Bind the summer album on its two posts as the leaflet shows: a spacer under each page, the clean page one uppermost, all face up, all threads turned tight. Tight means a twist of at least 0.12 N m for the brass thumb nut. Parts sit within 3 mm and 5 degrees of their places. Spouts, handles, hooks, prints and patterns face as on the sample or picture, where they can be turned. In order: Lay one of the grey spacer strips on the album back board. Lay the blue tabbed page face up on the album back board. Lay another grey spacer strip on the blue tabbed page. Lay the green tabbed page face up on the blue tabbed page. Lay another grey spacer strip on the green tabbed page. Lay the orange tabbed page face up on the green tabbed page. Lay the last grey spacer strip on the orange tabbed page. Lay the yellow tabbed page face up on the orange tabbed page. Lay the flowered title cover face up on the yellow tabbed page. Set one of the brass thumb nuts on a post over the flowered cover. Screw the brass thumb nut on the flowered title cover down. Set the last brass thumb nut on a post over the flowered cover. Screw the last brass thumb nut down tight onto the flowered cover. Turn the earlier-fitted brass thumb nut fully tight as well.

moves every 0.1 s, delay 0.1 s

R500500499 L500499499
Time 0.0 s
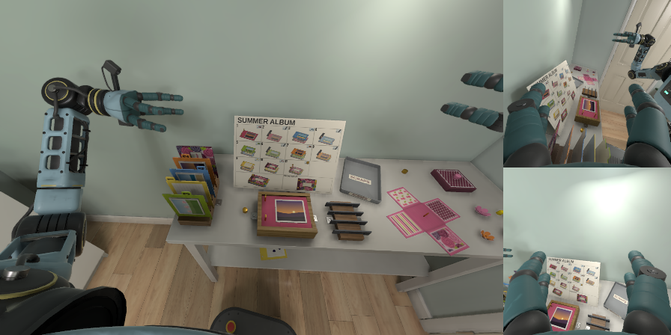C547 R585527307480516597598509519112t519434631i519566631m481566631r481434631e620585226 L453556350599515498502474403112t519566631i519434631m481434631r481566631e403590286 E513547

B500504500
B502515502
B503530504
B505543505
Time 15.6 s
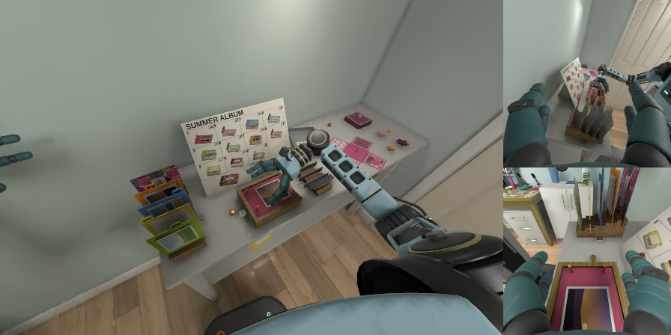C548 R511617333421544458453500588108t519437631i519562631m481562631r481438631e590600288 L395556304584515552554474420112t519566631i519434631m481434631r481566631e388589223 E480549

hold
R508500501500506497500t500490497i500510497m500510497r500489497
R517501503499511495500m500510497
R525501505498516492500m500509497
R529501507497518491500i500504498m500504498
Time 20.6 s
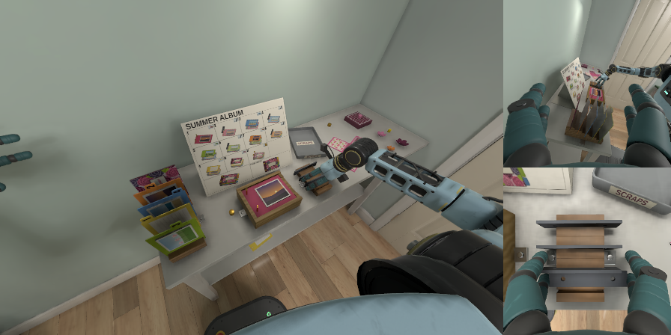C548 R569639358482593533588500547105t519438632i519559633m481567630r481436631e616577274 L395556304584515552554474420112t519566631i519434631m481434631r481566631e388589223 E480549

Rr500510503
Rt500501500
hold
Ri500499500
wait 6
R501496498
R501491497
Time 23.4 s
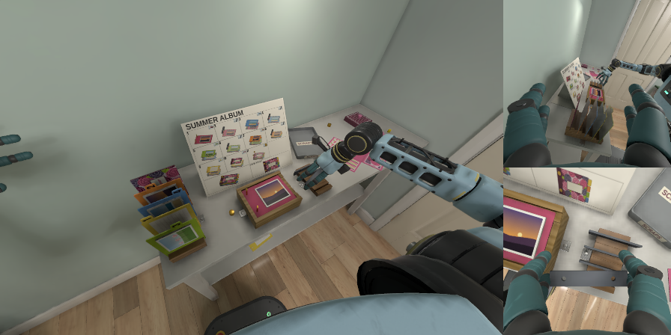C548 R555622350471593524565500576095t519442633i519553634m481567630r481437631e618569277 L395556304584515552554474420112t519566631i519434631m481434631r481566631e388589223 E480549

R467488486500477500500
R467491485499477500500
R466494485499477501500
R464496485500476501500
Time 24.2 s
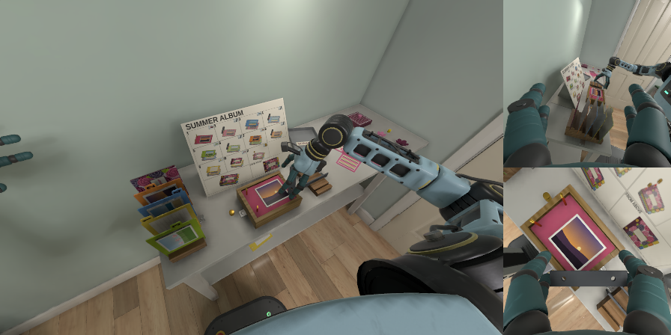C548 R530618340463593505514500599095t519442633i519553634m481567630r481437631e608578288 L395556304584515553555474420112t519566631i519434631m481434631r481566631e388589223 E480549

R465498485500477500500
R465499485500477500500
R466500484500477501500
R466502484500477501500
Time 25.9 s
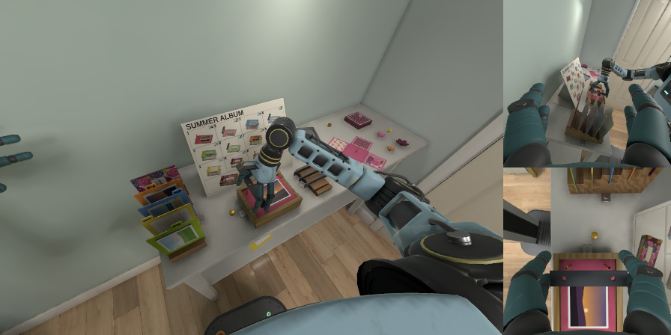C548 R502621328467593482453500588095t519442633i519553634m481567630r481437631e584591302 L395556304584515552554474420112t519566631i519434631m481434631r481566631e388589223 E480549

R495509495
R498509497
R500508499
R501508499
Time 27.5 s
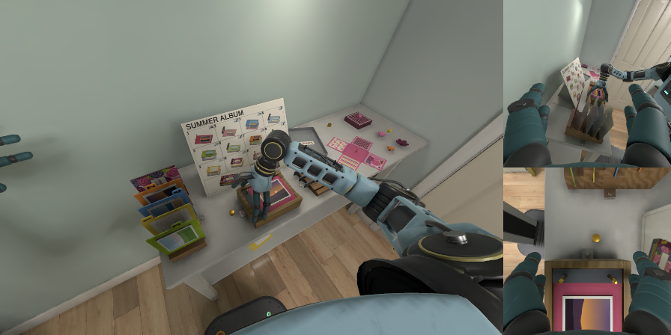C548 R500629327466592482452500588112t519429628i519571628m481571628r481428628e584593300 L395556304584515552554474420112t519566631i519434631m481434631r481566631e388589223 E480549

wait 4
R501489499
R502478500t500506503i500495503m500494503r500508503
R501466500t500513503i500488503m500488503r500514503
R499461500499500501500t500512502
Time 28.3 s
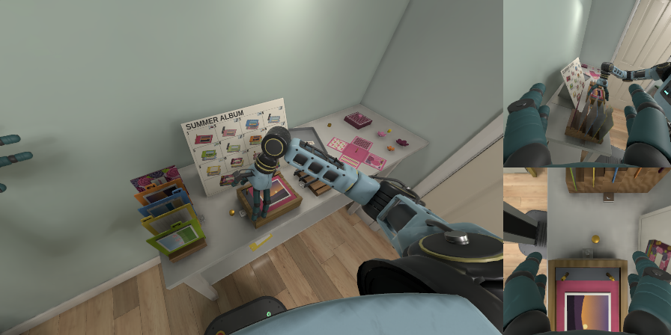C548 R500623327466592482452500588112t519435631i519567630m481567630r481435630e584592301 L395556304584515552554474420112t519566631i519434631m481434631r481566631e388589223 E480549

R494457499t500513501i500488501m500488501r500513501
R489454499499500502500t500511500i500488500m500488500r500512500
R484452499500500503500t500511500i500489500m500488500r500511500e481487518
R482451499500500504500t500511500i500489500m500489500r500511500e483479521
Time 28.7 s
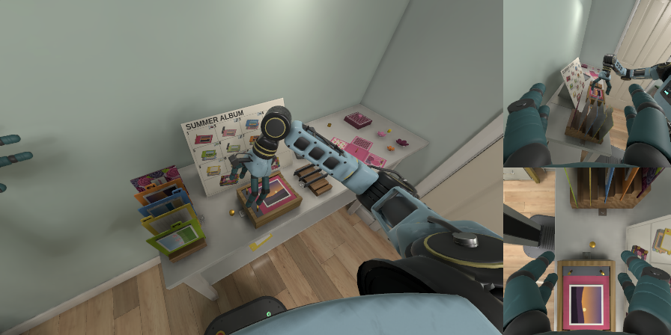C548 R497609327465592481452500588089t519449631i519553631m481553631r481448631e581589305 L395556304584515552554474420112t519566631i519434631m481434631r481566631e388589223 E480549

R481452499499500504500t500511500i500489500m500488500r500511500e485475521
R480453498499500504500t500511500i500489500m500488500r500511500e485471521
R477456496499500504500t500511500i500489500m500489500r500511500e480475518
R474461494499500504500t500512500i500489500m500488500r500511500e476480515
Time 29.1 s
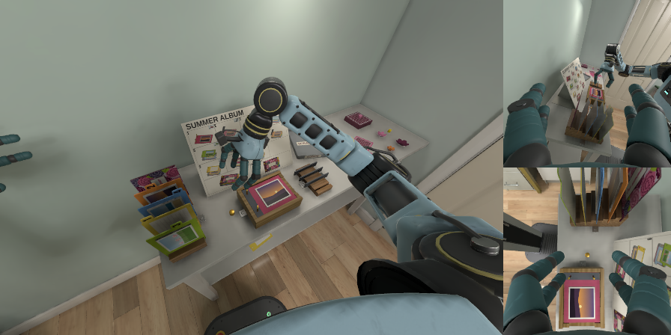C548 R489591327461590481453498588059t519464631i519539631m481538631r481462632e573579314 L395556304584515553554474420112t519566631i519434631m481434631r481566631e388589223 E480549

R470468492499500504500t500512500i500488500m500488500r500512500
R467475490499500505500t500513500i500488500m500488500r500512500
R466484488500500505500t500512500i500488500m500488500r500513500
R466492486500500504500t500506500i500487500m500488500r500512500
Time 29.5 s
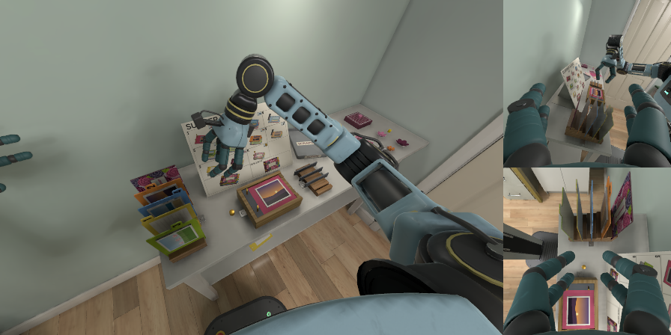C548 R478581324456588480453497588030t519480632i519526632m481525631r481476632e564575317 L395556304584515553554474420112t519566631i519434631m481434631r481566631e388589223 E480549

R467499485500500504500t500504500i500494500m500494500r500506500
R467503485i500494499m500495499r500504499
R467505485500500503500t500505498i500495498m500495498r500506498
R468506485500500503500t500501500i500497500m500498500r500502500
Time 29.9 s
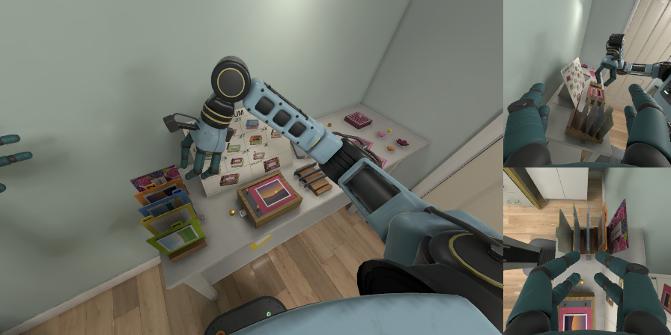C548 R466582319454586479453496588017t519484631i519517631m481517631r481484631e555575318 L395556304584515553554474420112t519566631i519434631m481434631r481566631e388589223 E480549

R471506485500500504500
R475506487
R484504491
hold
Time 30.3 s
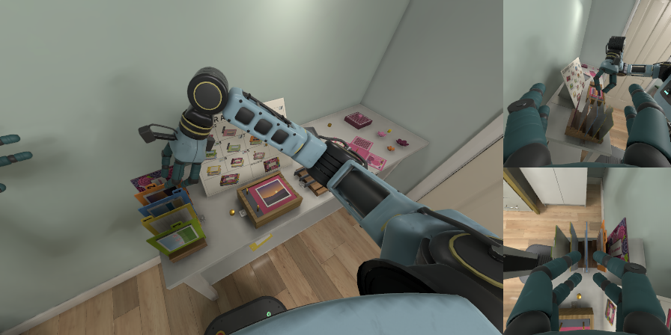C548 R456584315451585479453494588016t519484632i519516631m481516631r481484631e548576317 L395556304584515552554474420112t519566631i519434631m481434631r481566631e388589223 E480549

hold
hold
R502499500
hold
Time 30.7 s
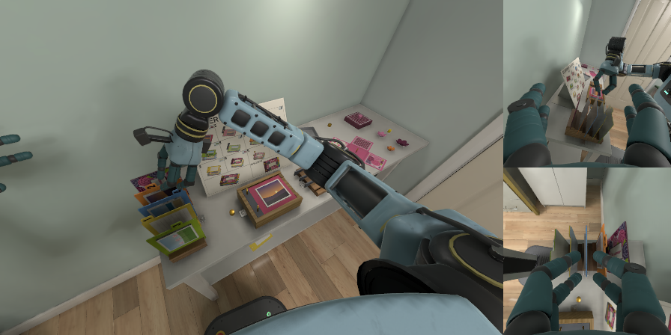C548 R455584314451585479453494588016t519484632i519516631m481516631r481484631e548576317 L395556304584515552554474420112t519566631i519434631m481434631r481566631e388589223 E480549

hold
hold
R502499500
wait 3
R499505498
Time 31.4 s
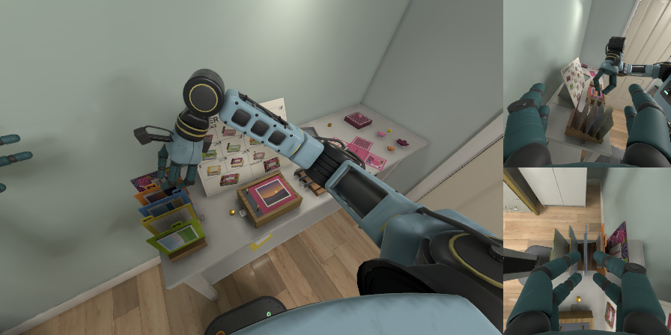C548 R456584315451585479453494588016t519484632i519516631m481516631r481484631e548576317 L395556304584515552554474420112t519566631i519434631m481434631r481566631e388589223 E480549

R497511497
R496516496
R496517496
R496516497
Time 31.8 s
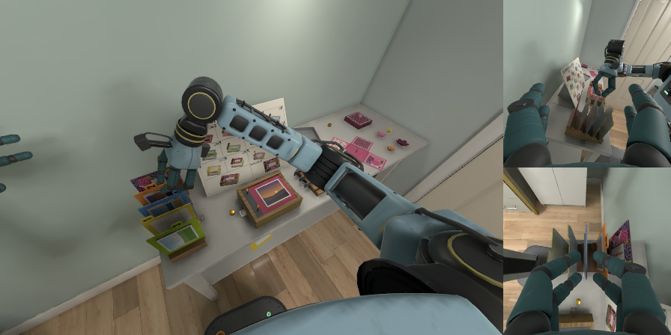C548 R454588314451585479453494588016t519484632i519516631m481516631r481484631e548578316 L395556304584515552554474420112t519566631i519434631m481434631r481566631e388589223 E480549

R496515497
hold
R500505498
hold
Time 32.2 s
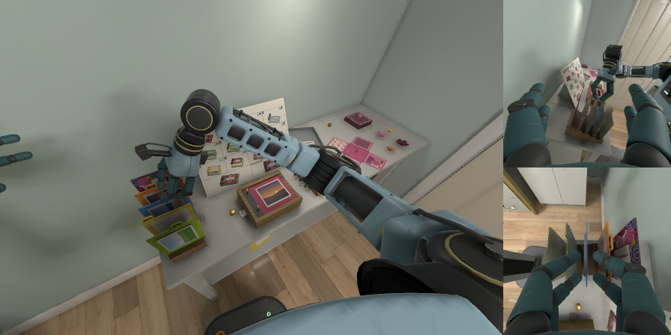C548 R453592313451585479453494588016t519484632i519516631m481516631r481484631e547580315 L395556304584515552554474420112t519566631i519434631m481434631r481566631e388589223 E480549

Rt500506500i500494500m500495500r500506500
hold
Rt500506500i500494500m500494500r500506500
Rt500506500i500494500m500494500r500506500
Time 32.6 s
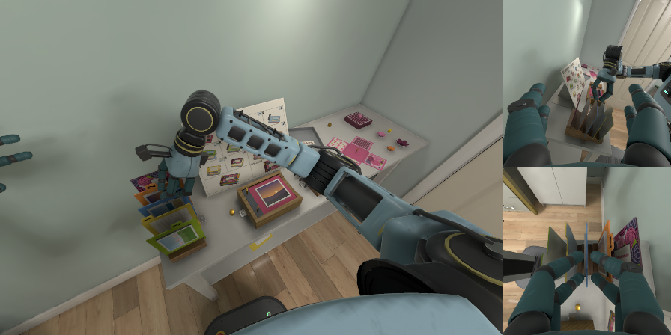C548 R453592313451585479453494588005t519490632i519511631m481512631r481489632e548580315 L395556304584515552554474420112t519566631i519434631m481434631r481566631e388589223 E480549

Rt500506500i500494500m500494500r500506500
Ri500495500m500494500r500505500
Rt500504497i500494497m500495497r500506497
Rt500506496i500491495m500491495r500510495
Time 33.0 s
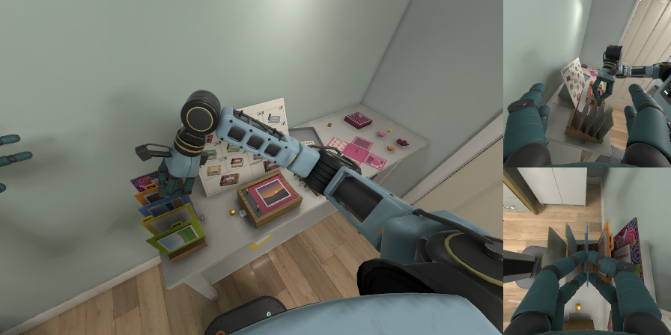C548 R453592313451585479453494588000t519494632i519507632m481508632r481493632e548580315 L395556304584515552554474420112t519566631i519434631m481434631r481566631e388589223 E480549

Rt500503498i500495497m500495497r500505497
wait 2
Ri500496498
Rt500502499
hold
Ri500496498
hold
R501497499
R502488499
R503478499
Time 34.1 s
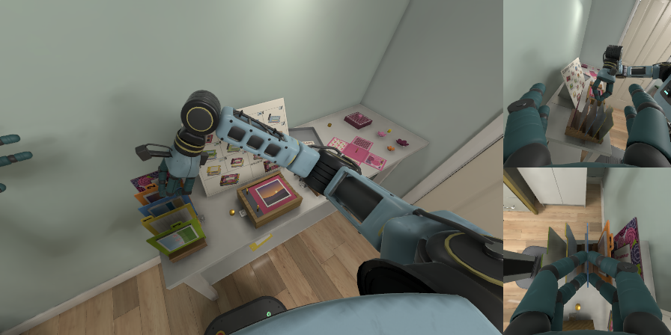C548 R453592313451585479453494588000t519494631i519507631m481508631r481493631e547580315 L395556304584515552554474420112t519566631i519434631m481434631r481566631e388589223 E480549

R507469500
R513467503
R527472512i500497498m500496498
R542481521499500500500
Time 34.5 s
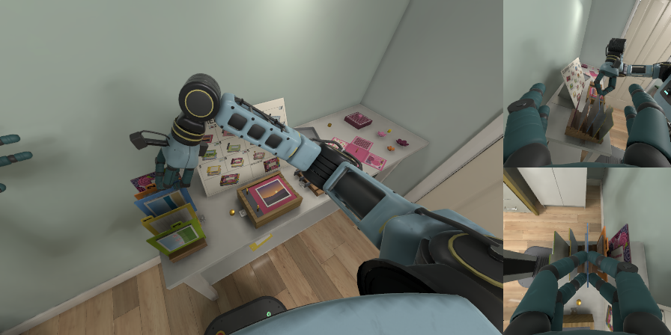C548 R454584314451585479453494588000t519494631i519507631m481508631r481493631e547576317 L395556304584515552554474420112t519566631i519434631m481434631r481566631e388589223 E480549

R553489527498502500500
R557494528496504500500
R555497526491508499500
R550500522487512499500
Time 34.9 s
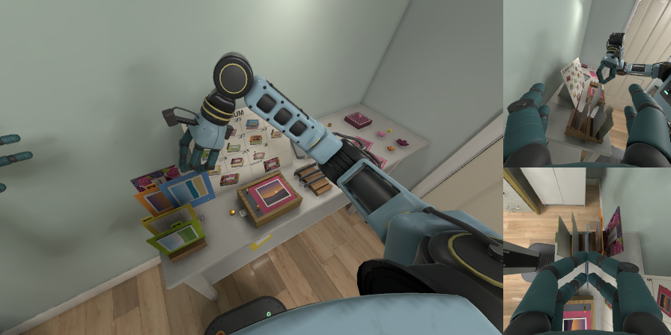C548 R472578323450584479456496590000t519494631i519507630m481508631r481493631e562576317 L395556304584515552554474420112t519566631i519434631m481434631r481566631e388589223 E480549

R544503518483514498500
R539504515482515498500
R536505513482516498500
R535505512482516498500
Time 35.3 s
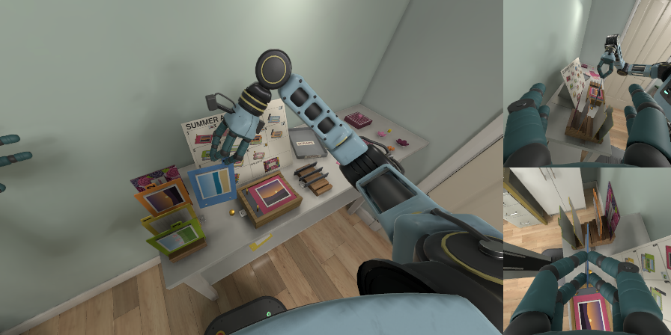C548 R487579329447579471471515595000t519494631i519507630m481508631r481493631e573579314 L395556304584515552554474420112t519566631i519434631m481434631r481566631e388589223 E480549

R535506512483516499500
R534507511483516500500
R533509510483516501500
R532510509483516502500
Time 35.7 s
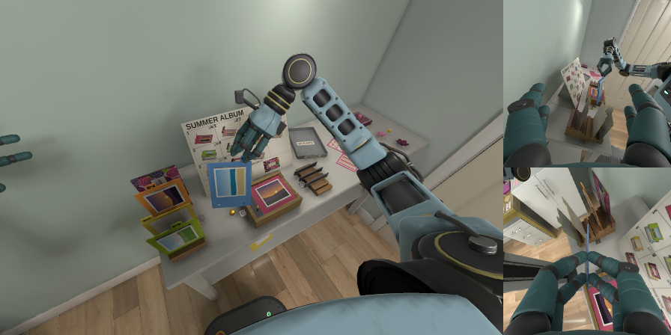C548 R498581333441573466490535593000t519494631i519507630m481508631r481493631e583581309 L395556304584515552554474420112t519566631i519434631m481434631r481566631e388589223 E480549

R530512508483516504500
R529514506484516505500e531505477
R528516505484517506500
R528517504485517506500
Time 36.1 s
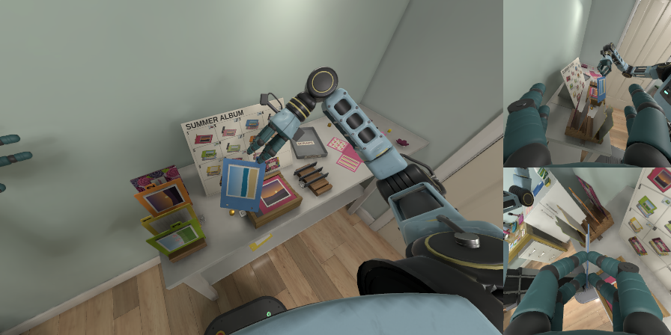C548 R508585336430563465505553585000t519494631i519507630m481508631r481493631e594583301 L395556304584515552554474420112t519566631i519434631m481434631r481566631e388589223 E480549

R527517504485517506500
R526517504485516507500
R526517504485516507500
R526517503485516507500
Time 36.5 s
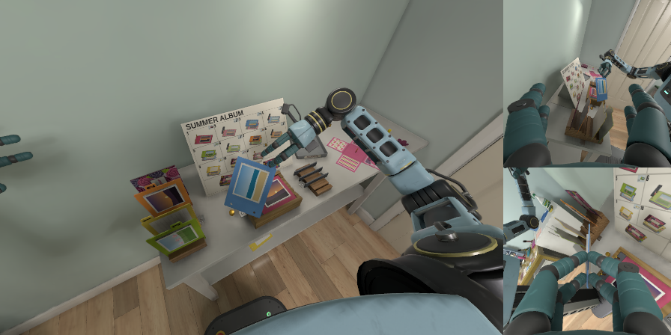C548 R517591338419550470516568571000t519494631i519507630m481508631r481493631e603585291 L395556304584515552554474420112t519566631i519434631m481434631r481566631e388589223 E480549

R526517503485517507500
R526517503485517507500
R526518503485517507500
R526518503485516507500
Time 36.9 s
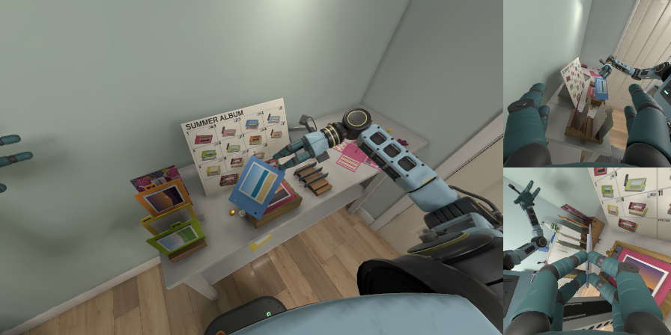C548 R526596339410538480522581554000t519494631i519507630m481508631r481493631e609586280 L395556304584515552554474420112t519566631i519434631m481434631r481566631e388589223 E480549

R526517503485516507500
R526517503484516507500
R526517503484517507500
R525517503485516507500
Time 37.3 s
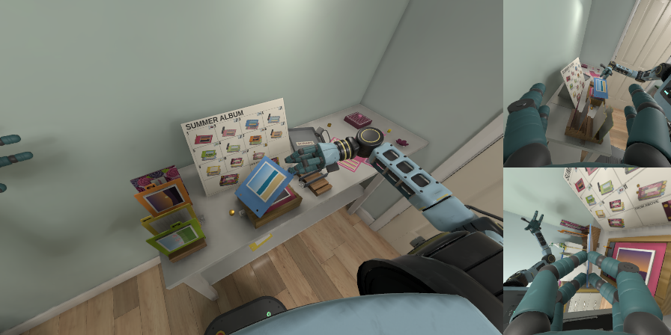C548 R535602341404527492523592533000t519494631i519507630m481508631r481493631e611588271 L395556304584515552554474420112t519566631i519434631m481434631r481566631e388589223 E480549

R524516503486516506500
R521514502488514505500
R514509501492509503500
R507504500496504502500
